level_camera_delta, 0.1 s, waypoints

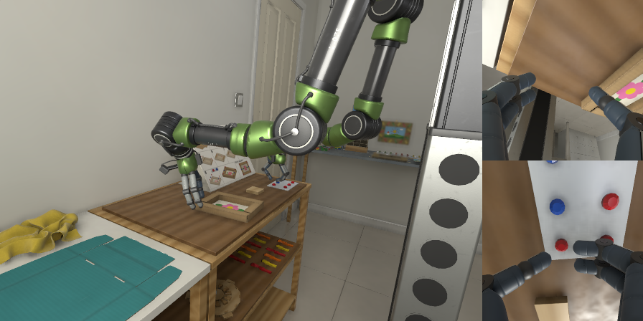R 185 375 1277, 0 100 0, 86 0 -51, 24, tips 0 -21 130, 12 20 130, -12 20 130. L -112 301 788, 31 95 -1, 4 0 100, 66, tips 0 42 146, 12 -41 147, -12 -41 147. Base. Camera 1195, 1 22 98, 100 -6 0

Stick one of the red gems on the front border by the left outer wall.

R498519503500500500499t500500500i500500500m500501500 L500500500500499499501t500500500i500499500m500500500 B500500500
